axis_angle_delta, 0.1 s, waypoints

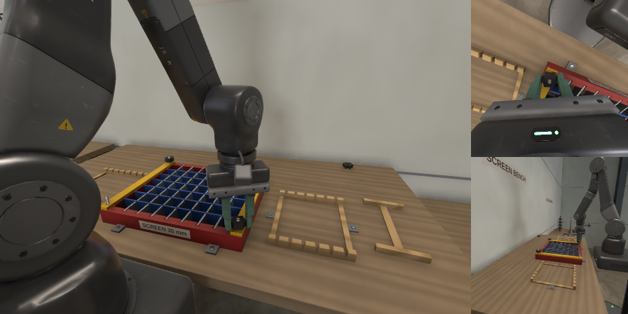R 294 -162 62, 0 0 -100, -48 88 0, 31. Base. Camera -61 -279 345, 88 30 -36, 31 -95 -2

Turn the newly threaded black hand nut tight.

position: 0.1 0.0 0.1; rotation: 0.00 0.00 -1.00 29.0; gripper: 0.0
base: 0.1 0.0 0.0
